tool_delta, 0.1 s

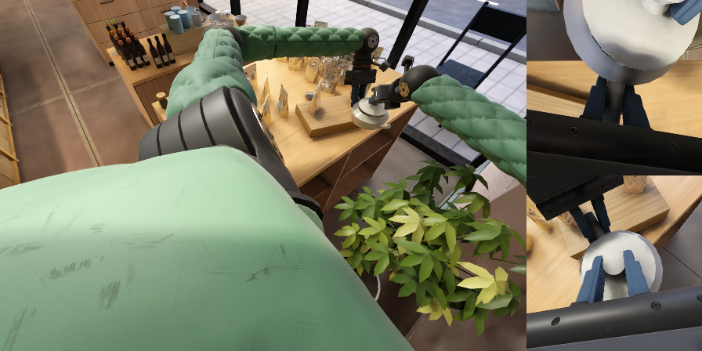R 392 494 670, -3 74 68, 100 0 4, 24. L 363 562 740, 5 89 -45, -90 -16 -40, 20. Camera 780, 0 82 58, 100 1 0

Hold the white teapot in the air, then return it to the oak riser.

R494500506500500500476 L500500499500501500480
